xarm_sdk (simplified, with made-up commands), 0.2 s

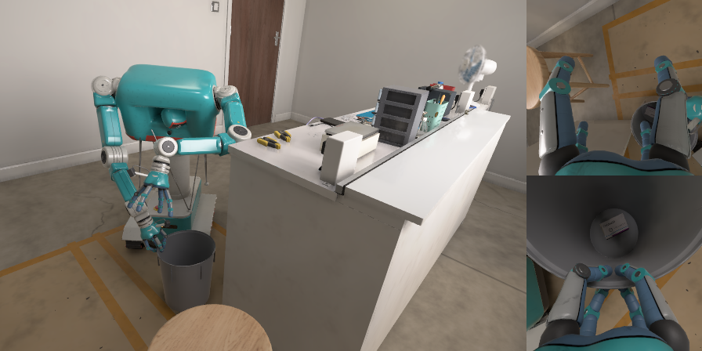R 500 36 249, 5 40 -91, 60 -74 -30, 9, tips 0 -13 121, 11 0 125, 0 9 120, -9 0 121. L 681 59 555, 52 -14 -84, -26 -96 0, 126, tips 0 73 123, 72 0 123, 0 -73 123, -72 0 123. Camera 1604 334 1144, -90 8 -43, 5 99 10
right.set_servo_cartesian([499.7, 36.3, 248.7, -161.9, -16.1, 33.8])
right.set_gripper_position(59)
right.move_thumb(0.0, -12.9, 121.1)
right.move_index(10.6, 0.0, 124.6)
right.move_middle(0.0, 9.3, 119.7)
right.move_ring(-9.0, 0.0, 120.9)
left.set_servo_cartesian([680.6, 59.4, 554.8, 179.9, -32.4, -15.3])
left.set_gripper_position(850)
left.move_thumb(0.0, 73.0, 123.2)
left.move_index(72.4, 0.0, 123.0)
left.move_middle(0.0, -72.5, 123.3)
left.move_ring(-72.2, 0.0, 123.1)

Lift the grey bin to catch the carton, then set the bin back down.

right.set_servo_cartesian([499.6, 35.5, 247.4, -161.7, -16.2, 33.7])
right.set_gripper_position(112)
right.move_thumb(0.0, -16.9, 121.1)
right.move_index(14.6, 0.0, 123.6)
right.move_middle(0.0, 14.3, 119.7)
right.move_ring(-14.0, 0.0, 120.9)
left.set_servo_cartesian([680.7, 59.4, 554.8, 180.0, -32.4, -15.3])
left.move_thumb(0.0, 73.2, 122.5)
left.move_index(72.6, 0.0, 123.5)
left.move_middle(0.0, -72.4, 123.4)
left.move_ring(-72.0, 0.0, 123.3)
